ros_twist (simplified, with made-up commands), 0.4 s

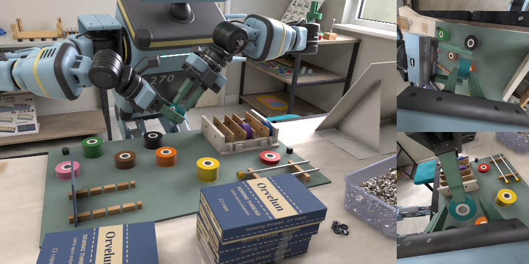R 434 -155 126, 13 78 -62, 99 -16 1, 74. L 438 -132 151, -9 -61 -79, 12 78 -61, 25. Base. Camera 1150 -496 454, -78 45 -44, 49 87 2

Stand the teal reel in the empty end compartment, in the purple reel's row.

right_twist: {linear: {x: -0.008, y: -0.036, z: 0.018}, angular: {x: -0.03, y: 0.01, z: 0.00}}
right_gripper: {position: 0.074}
left_twist: {linear: {x: 0.008, y: 0.029, z: -0.002}, angular: {x: 0.18, y: -0.03, z: 0.00}}
left_gripper: {position: 0.019}
cmd_vel: {linear: {x: 0.000, y: 0.000}, angular: {z: 0.000}}
